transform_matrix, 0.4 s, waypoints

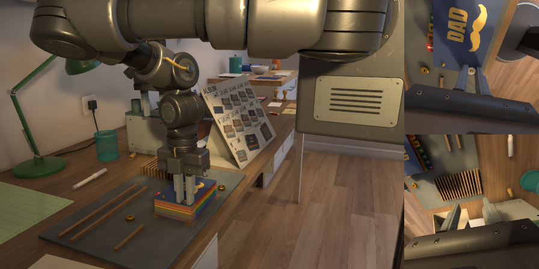R 623 -72 201, 0 0 -100, 100 7 0, 50. L 379 146 69, 0 0 -100, -100 -7 0, 16. Base. Camera 9 701 422, 48 -83 -29, -87 -49 -2
right matrix: -0.067 0.998 -0.004 0.623 0.998 0.067 -0.002 -0.072 -0.002 -0.004 -1.000 0.201; gripper: 0.050
left matrix: 0.069 -0.998 -0.002 0.379 -0.998 -0.069 -0.002 0.146 0.002 0.002 -1.000 0.069; gripper: 0.016
base: 0.000 0.000 0.000

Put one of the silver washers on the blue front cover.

right matrix: -0.067 0.998 -0.004 0.623 0.998 0.067 -0.002 -0.072 -0.002 -0.005 -1.000 0.201
left matrix: 0.069 -0.998 -0.002 0.379 -0.998 -0.069 -0.002 0.146 0.001 0.002 -1.000 0.070; gripper: 0.031
